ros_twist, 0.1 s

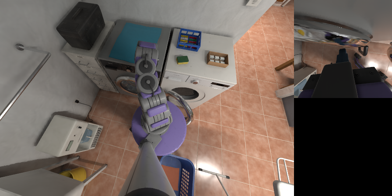R 409 -223 602, 34 -22 -92, -68 -73 -8, 0. Camera 11 97 1558, 24 -26 -93, -73 -68 0

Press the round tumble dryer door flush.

twist: {linear: {x: 0.005, y: -0.032, z: -0.003}, angular: {x: -0.05, y: -0.01, z: 0.01}}
gripper: {position: 0.000}
